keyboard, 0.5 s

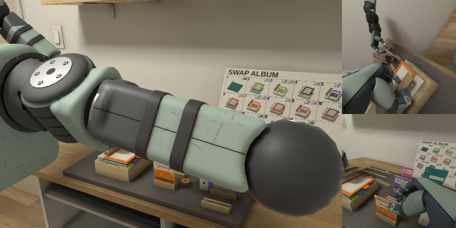R -11 356 673, -58 73 38, 47 -8 88, 13, tips 13 26 105, 18 52 106, 3 52 105, -10 53 102. L -206 365 800, 8 99 8, -86 2 52, 9, tips 15 -23 91, 15 -54 92, 5 -37 56, -8 -35 51. Base. Camera 470, -1 33 94, 100 3 0

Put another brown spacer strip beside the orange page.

R> a8 f11 w5 x1 L> f11 x4
